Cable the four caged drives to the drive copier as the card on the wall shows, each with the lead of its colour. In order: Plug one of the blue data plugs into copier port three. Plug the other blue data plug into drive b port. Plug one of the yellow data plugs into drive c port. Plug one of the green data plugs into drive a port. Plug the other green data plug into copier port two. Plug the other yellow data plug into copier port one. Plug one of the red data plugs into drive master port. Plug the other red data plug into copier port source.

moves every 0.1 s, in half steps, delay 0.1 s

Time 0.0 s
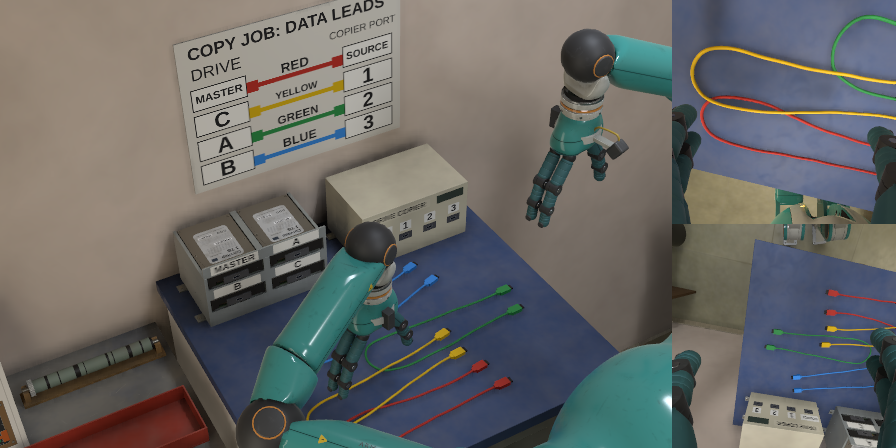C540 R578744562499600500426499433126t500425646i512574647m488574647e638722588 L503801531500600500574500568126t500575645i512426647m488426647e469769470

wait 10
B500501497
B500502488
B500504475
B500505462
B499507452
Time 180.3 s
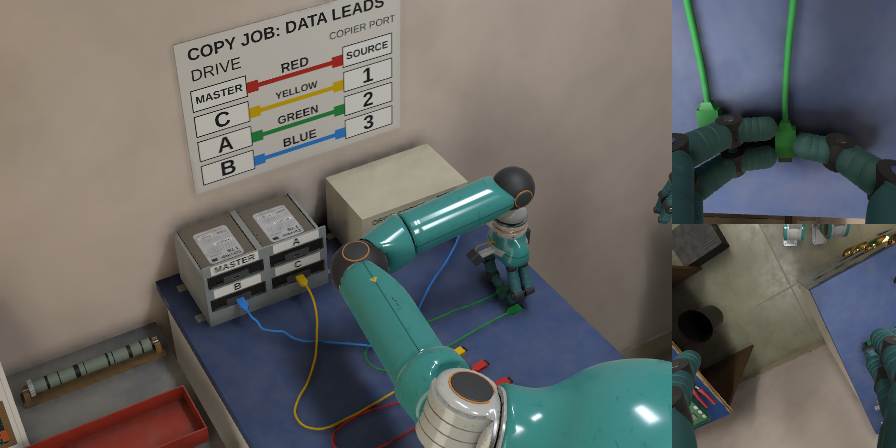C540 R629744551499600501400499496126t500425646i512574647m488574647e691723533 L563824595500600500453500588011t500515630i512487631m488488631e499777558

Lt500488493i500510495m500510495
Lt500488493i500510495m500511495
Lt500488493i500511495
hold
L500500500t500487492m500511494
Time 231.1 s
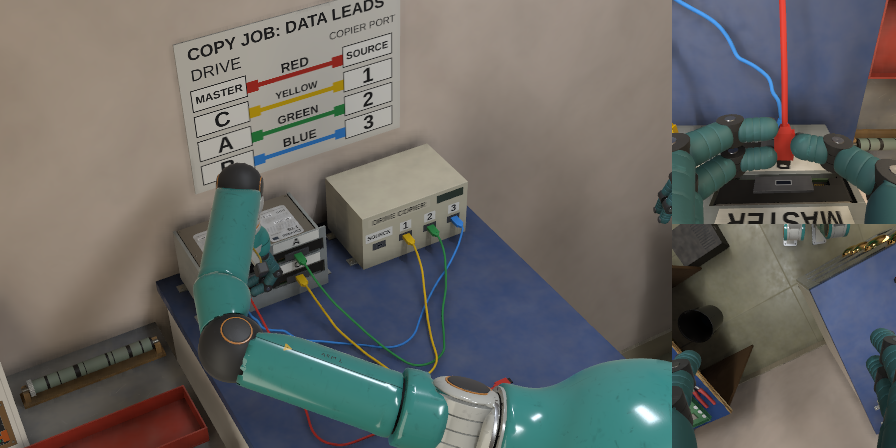C540 R629744551499600501400499496126t500425646i512574647m488574647e691723533 L450803575495600505410497457008t500513629i512488630m488488630e455759499

L490500522498500503500
L495498513
L496500507
L497500505
L497500505502500501500
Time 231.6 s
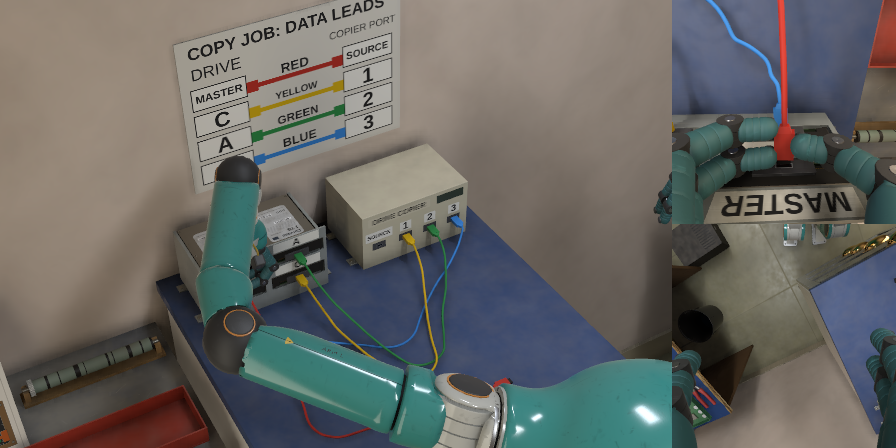C540 R629744551499600501400499496126t500425646i512574647m488574647e691723533 L448803579493600504410495457008t500513629i512488630m488488631e456761504

hold
hold
L498500503
L499498502
hold
L499496502
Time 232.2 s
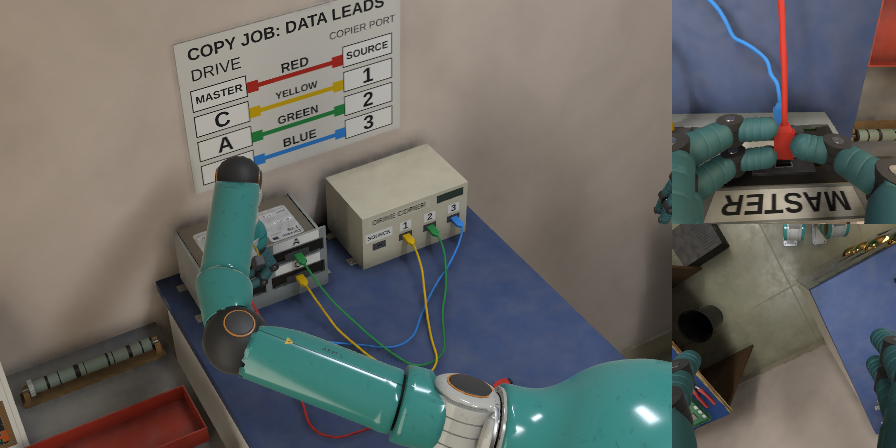C540 R629744551499600501400499496126t500425646i512574647m488574647e691723533 L448803579493600504410495457008t500513629i512488630m488488631e456760504

hold
L498498503
L498500503500502500500
L498500503500504500500
L498500503
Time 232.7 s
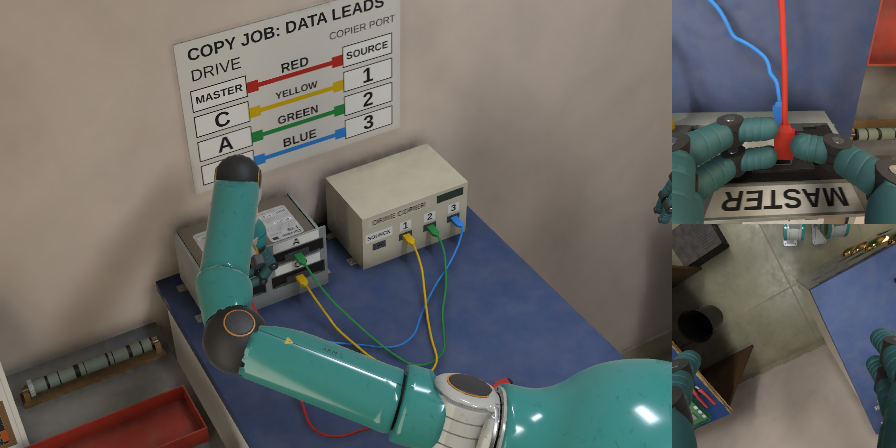C540 R629744551499600501400499496126t500425646i512574647m488574647e691723533 L448802579493600504409495458008t500513629i512488630m488488631e456760504

hold
L498500503
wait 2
L497500505500502504500
L497500505499506506500
L497500505502508501500
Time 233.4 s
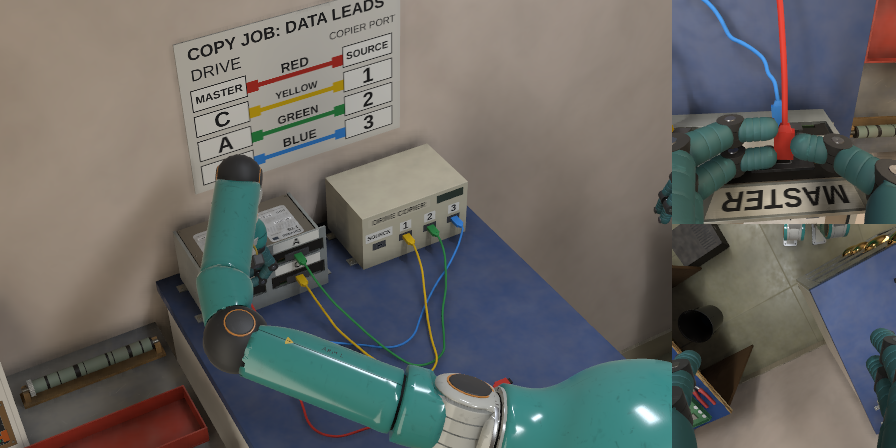C540 R629744551499600501400499496126t500425646i512574647m488574647e691723533 L448802579491600504409493460008t500513629i512488630m488488631e456761504

L494502506506508494500
L494502506507508500500
L496500507506506506500
L496500507502504504500
hold
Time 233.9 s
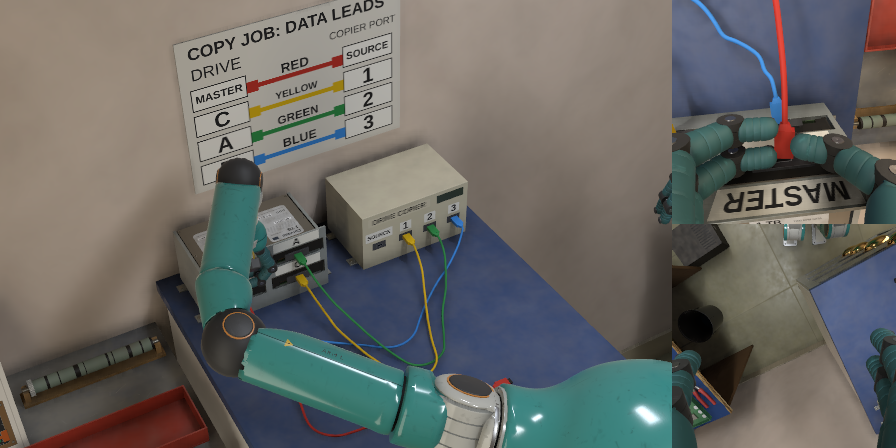C540 R629744551499600501400499496126t500425646i512574647m488574647e691723533 L448802580491599508406494466008t500513629i512488630m488488631e455760502

L496502507
hold
Lt500491494i500509495m500509495
L497502505t500497498i500503498m500503498
L498502503t500501500i500499500m500499500
L500506500504502498500t500502500i500498500m500498500
L502510497506504494500t500504500i500496500m500497500
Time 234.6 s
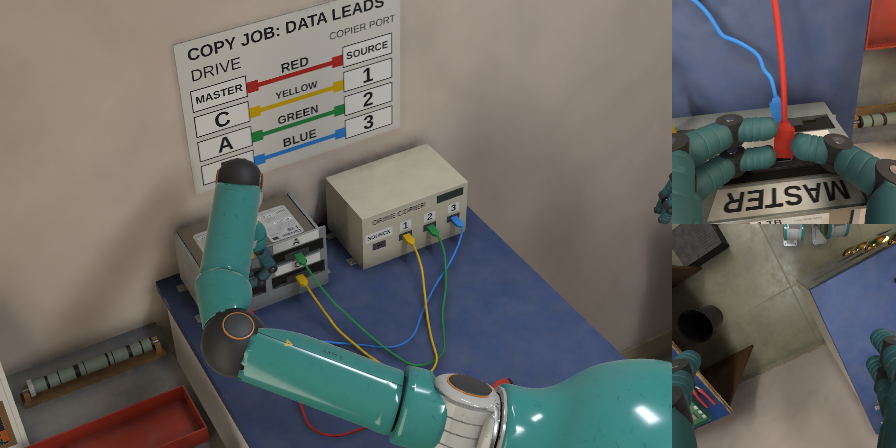C540 R629744551499600501400499496126t500425646i512574647m488574647e691723533 L448802580491599509406494467010t500514629i512487631m488487631e455760502

L503510490507506492500m500497500
L504508489506506494500
Lm500498500
L501502498501500498500
L500500500501500498500
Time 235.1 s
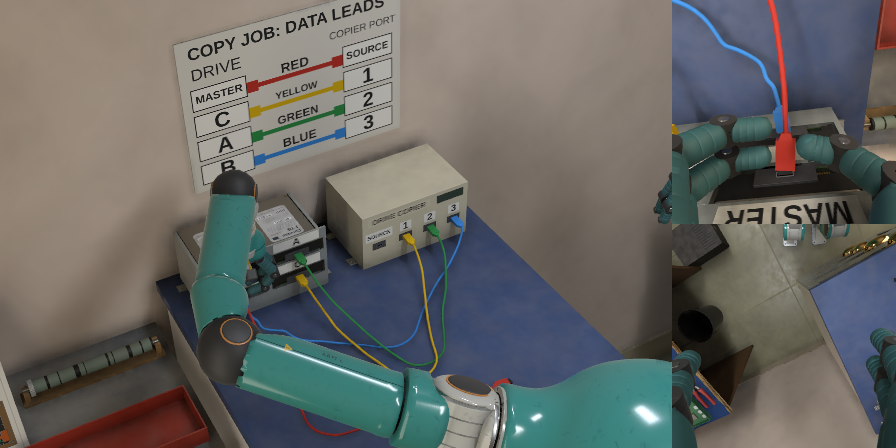C540 R629744551499600501400499496126t500425646i512574647m488574647e691723533 L448804578495599513404499471017t500517629i512484631m488484631e455758497

L500500500t500500501
hold
hold
L500502500508500502500
L498504499514500504500
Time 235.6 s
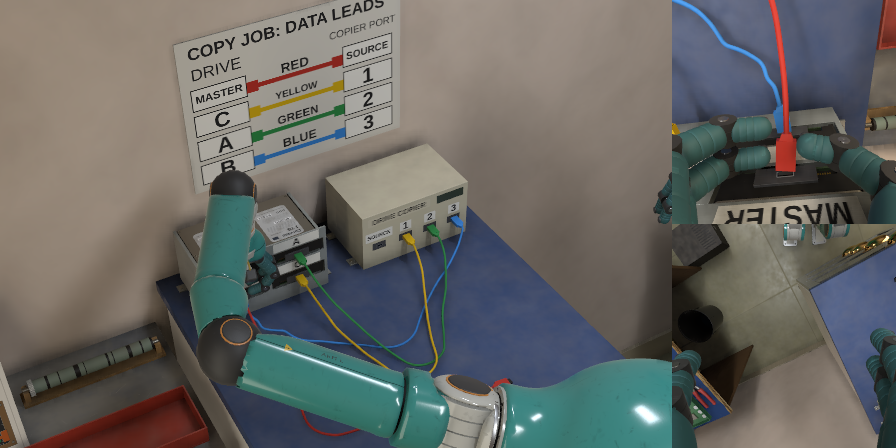C540 R629744551499600501400499496126t500425646i512574647m488574647e691723533 L448804578496599514404500471017t500517630i512484631m488483631e455758497

L499502497512500503500
hold
hold
hold
hold
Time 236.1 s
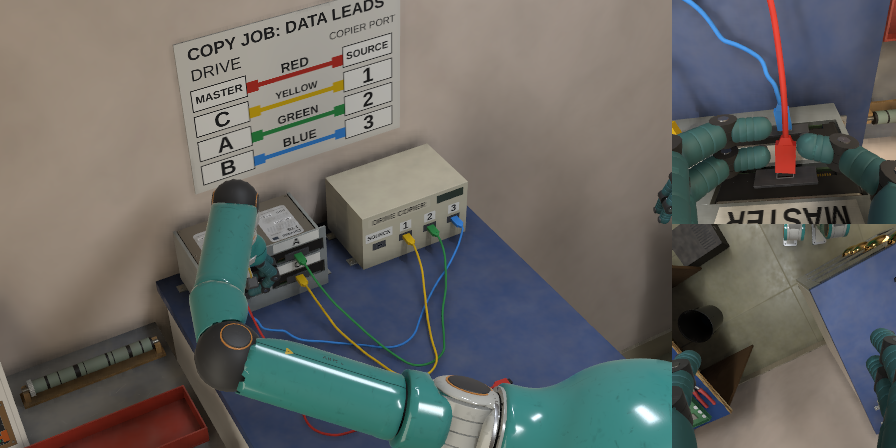C540 R629744551499600501400499496126t500425646i512574647m488574647e691723533 L448805578494598521404501471017t500517630i512484631m488483631e455756492

hold
Lt500495500i500505500m500505500
hold
Lt500495500i500505500m500505500
Lt500501500i500505500m500501500
Li500505500
